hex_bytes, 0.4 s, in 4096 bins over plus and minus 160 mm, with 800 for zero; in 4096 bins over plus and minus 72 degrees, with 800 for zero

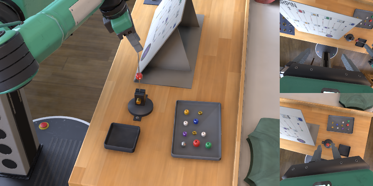R -35 793 1016, 39 92 7, 18 0 -98, 33. L -30 681 1262, 0 100 0, -16 0 -99, 110. Camera 1901, -2 70 72, 100 3 0

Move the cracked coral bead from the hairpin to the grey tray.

6E580BA91802805802B21807800802800800800000
